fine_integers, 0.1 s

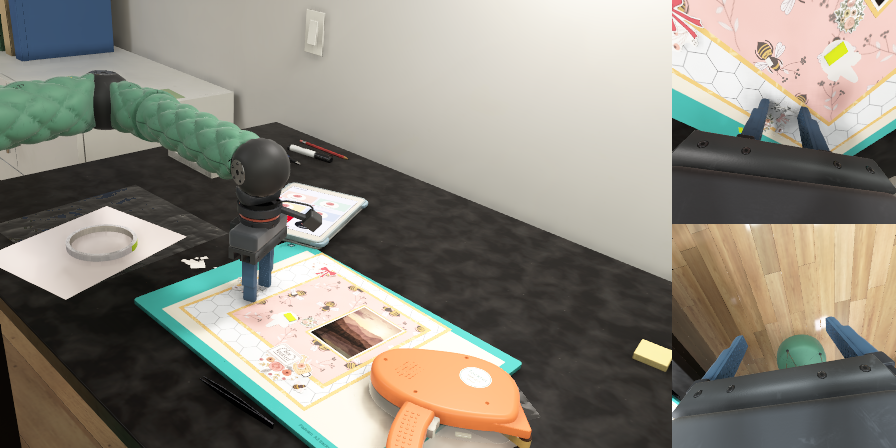R 805 7 174, 0 0 -100, 0 -100 0, 110. L 390 742 23, 0 0 -100, 39 -92 0, 41. Camera 1115 134 603, -61 66 -44, 71 70 8
80514,654,17383,31392,-14,-22,11000,38959,74202,2323,-30773,-6296,-2,4121

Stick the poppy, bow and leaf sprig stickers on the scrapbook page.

80493,663,17390,31402,-11,-7,11000,38939,74213,2070,-30772,-6296,-9,4121
